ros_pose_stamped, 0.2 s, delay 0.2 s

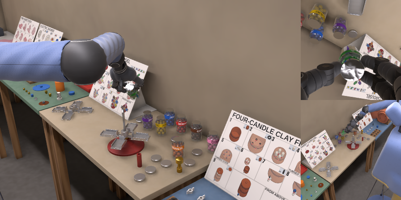R 788 -220 258, 49 46 -74, -69 73 0, 30, tips 0 -26 175, 15 26 178, -15 27 179. Base. Camera -6 -1582 899, 50 76 -41, 82 -57 -5
pose: {position: {x: 0.7884, y: -0.2202, z: 0.2582}, orientation: {x: -0.344, y: 0.868, z: 0.132, w: 0.332}}
gripper: {position: 0.0298}
thumb: {thumb_x: 0.0000, thumb_y: -0.0257, thumb_z: 0.1755}
index: {index_x: 0.0152, index_y: 0.0262, index_z: 0.1783}
middle: {middle_x: -0.0152, middle_y: 0.0270, middle_z: 0.1786}
base: {forward: 0.0000, left: 0.0000, turn_left: 0.000}

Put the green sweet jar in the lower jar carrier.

pose: {position: {x: 0.7162, y: -0.2624, z: 0.2747}, orientation: {x: -0.322, y: 0.824, z: 0.175, w: 0.432}}
gripper: {position: 0.0151}
thumb: {thumb_x: 0.0000, thumb_y: -0.0017, thumb_z: 0.1665}
index: {index_x: 0.0152, index_y: 0.0031, index_z: 0.1692}
middle: {middle_x: -0.0152, middle_y: 0.0000, middle_z: 0.1676}
base: {forward: 0.0000, left: -0.0001, turn_left: 0.000}
